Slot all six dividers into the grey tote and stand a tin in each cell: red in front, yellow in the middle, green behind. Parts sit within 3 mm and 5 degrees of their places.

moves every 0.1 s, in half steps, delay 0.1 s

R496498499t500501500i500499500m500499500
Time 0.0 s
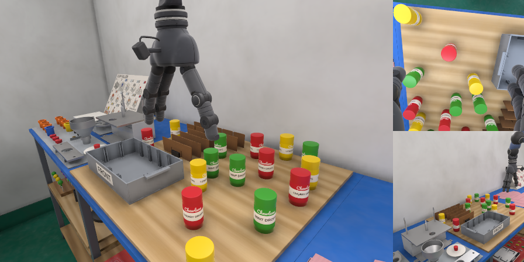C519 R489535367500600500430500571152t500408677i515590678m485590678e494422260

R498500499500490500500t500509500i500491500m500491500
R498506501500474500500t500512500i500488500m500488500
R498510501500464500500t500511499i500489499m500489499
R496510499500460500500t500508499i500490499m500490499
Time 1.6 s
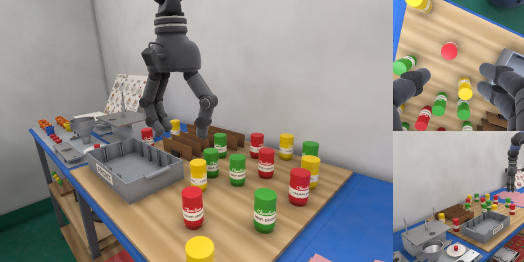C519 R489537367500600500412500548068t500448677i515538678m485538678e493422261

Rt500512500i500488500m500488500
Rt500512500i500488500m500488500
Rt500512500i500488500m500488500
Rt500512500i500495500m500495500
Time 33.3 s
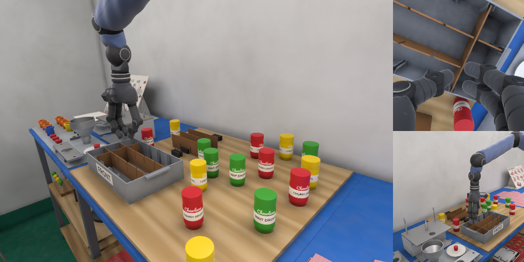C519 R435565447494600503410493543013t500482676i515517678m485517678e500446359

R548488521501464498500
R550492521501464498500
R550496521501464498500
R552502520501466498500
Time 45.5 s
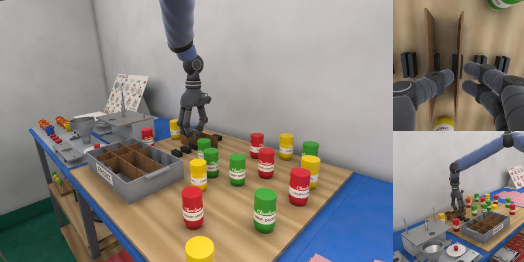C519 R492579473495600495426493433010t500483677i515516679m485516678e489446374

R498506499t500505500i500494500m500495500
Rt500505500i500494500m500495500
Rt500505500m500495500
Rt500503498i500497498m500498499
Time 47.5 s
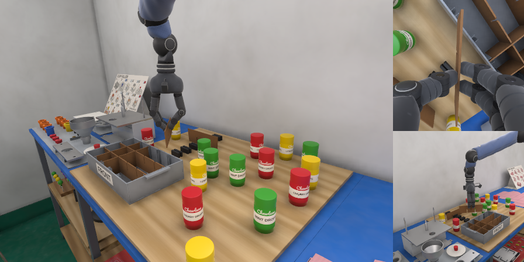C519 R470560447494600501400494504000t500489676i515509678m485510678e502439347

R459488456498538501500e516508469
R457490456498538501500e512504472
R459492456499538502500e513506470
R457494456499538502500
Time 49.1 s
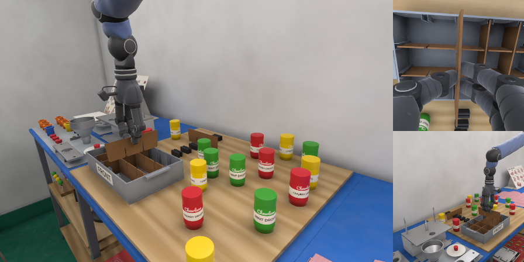C519 R447561421495600504433494574000t500489676i515509678m485510678e510444332

R496512501502502501500
R496526499
R497534497501502502500
R496538499
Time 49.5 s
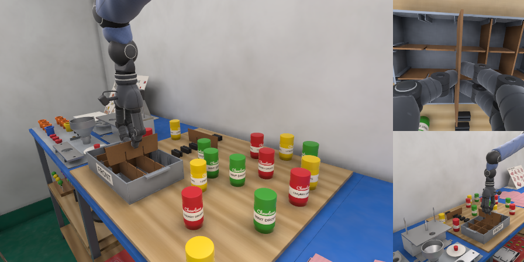C519 R447565420495600505434493575000t500489676i515509678m485510678e511446332

R498538499
R498538499
R498538499e505524506
R498536501
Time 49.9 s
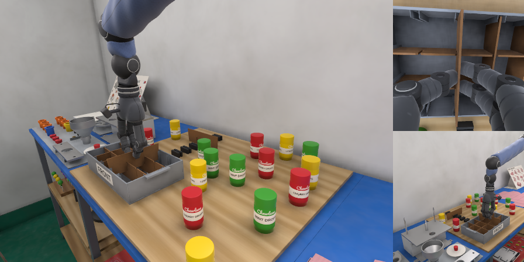C519 R447574420494600505434492575000t500489676i515509678m485510678e513453333

R496528501
R496518499
R498508499
hold
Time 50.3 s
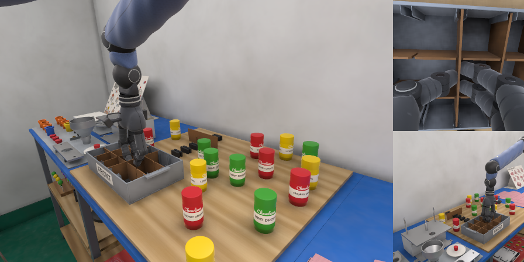C519 R447579420494600506434492575000t500489676i515509678m485510678e513457335

R498498501501500498500
hold
hold
Rt500511495i500491496m500491496
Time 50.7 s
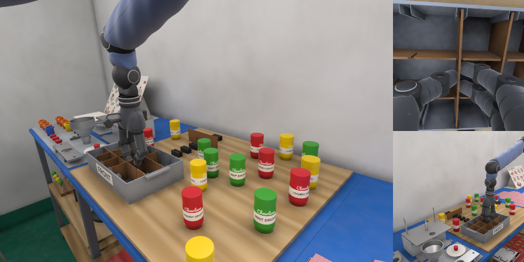C519 R447579420495600506434492575000t500489676i515509678m485510678e513457335

R498500499t500504499i500497499m500497499
Rt500499500i500501500m500501500
Rt500498500i500502500m500502500
Rt500497500i500503500m500503500
Rt500496500i500504500m500504500
Rt500494500i500506500m500505500
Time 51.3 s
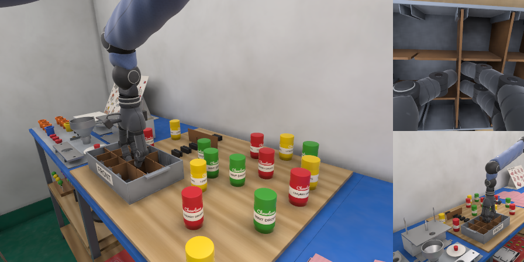C519 R447580420495600506434492575003t500486676i515512678m485512678e513458335

Rt500496500
hold
hold
R499476504500494500500
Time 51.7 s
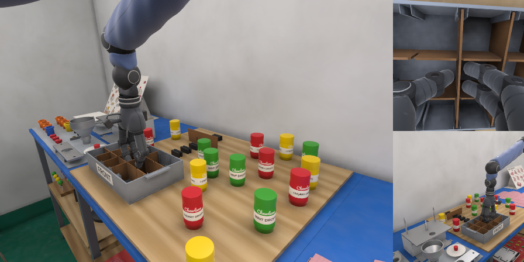C519 R447580420495600506434492575012t500482676i515517678m485517678e513458335

R504456507500488500500
R512444516500478500500
R519444527500470500500e489460495
R530448538500464500500e487460502
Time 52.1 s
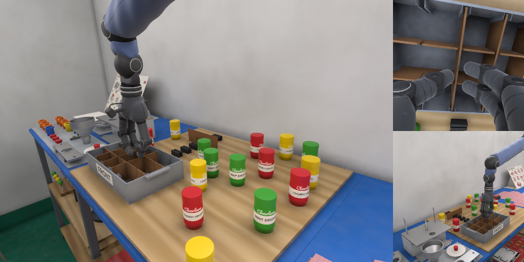C519 R449571423494600505425492566013t500482676i515517678m485517678e513453333

R536458546500462500500
R541466550501462498500
R545476553501464498500
R545482553501464498500
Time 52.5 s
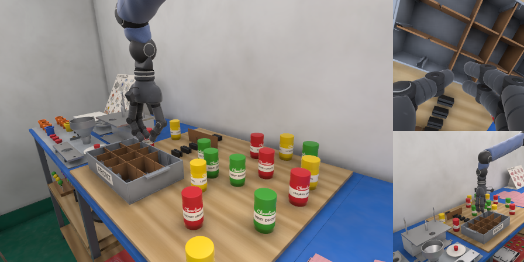C519 R458563433493600504410492542013t500482676i515517678m485517678e509445335

R545488553501464498500e482484532
R547490554501464498500e479482535
R544494555501464498500
R544498555501464498500
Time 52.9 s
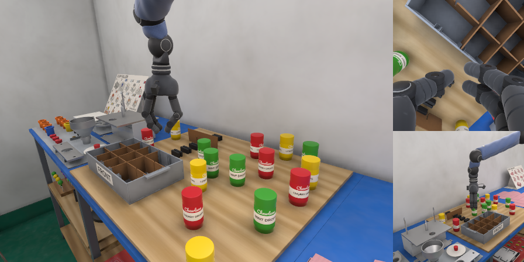C519 R468560444492600501402492516013t500482676i515517678m485517678e506441342

R546500556501464498500
R547502554501464498500
R545504553501462498500e473494548
R545508553503464497500
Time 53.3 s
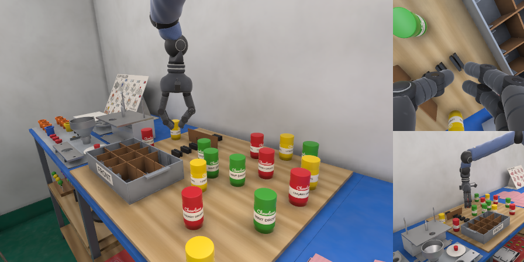C519 R479561456492600499401492488013t500482676i515517678m485517678e501440352

R545508553503464497500
R545512553501462498500
R545514553501464498500
R543518552501464496500
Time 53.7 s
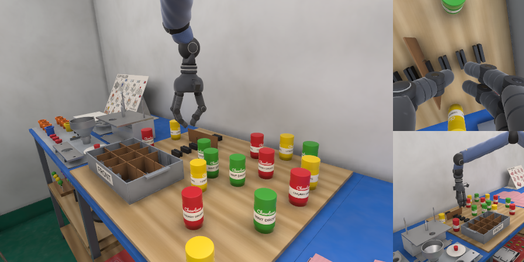C519 R489564468493600497408492461013t500482676i515517678m485517678e494440364

R541520550503464497500
R534520541502468499500
R528522533501474498500e472520546
R516522524501482496500e476516537
